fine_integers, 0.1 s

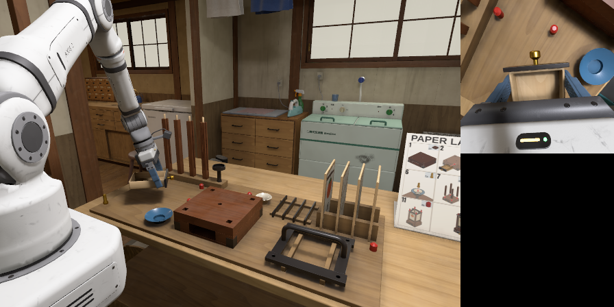R 590 243 99, 19 -22 -96, -79 -62 -1, 88. Base. Camera -83 -445 482, 82 48 -30, 50 -87 -2
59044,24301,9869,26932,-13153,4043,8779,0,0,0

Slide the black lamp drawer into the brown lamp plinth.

58477,20732,11830,24127,-17031,3549,7784,13,-1,0
